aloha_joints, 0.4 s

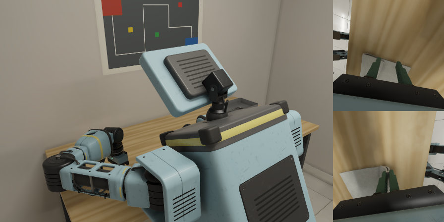R joints 101 36 -90 124 -112 88 171, 402 -116 44, 11 1 -99, -99 -12 -11, 7. L joints 112 43 -92 102 93 -88 -24, 479 203 84, -15 -2 -99, 98 12 -15, 42. Torso joints 408. Base. Camera -377 532 779, 76 -52 -39, -57 -82 -2
[1.951, 0.746, -1.610, 1.775, 1.630, -1.544, -0.424, 0.38, 1.762, 0.632, -1.574, 2.162, -1.951, 1.540, 2.983, 0.07, 0.408, 0.000, 0.000, 0.000]

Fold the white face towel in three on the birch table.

[1.951, 0.746, -1.610, 1.775, 1.630, -1.544, -0.424, 0.38, 1.785, 0.625, -1.550, 2.145, -1.922, 1.556, 2.967, 0.06, 0.408, 0.000, 0.000, 0.000]
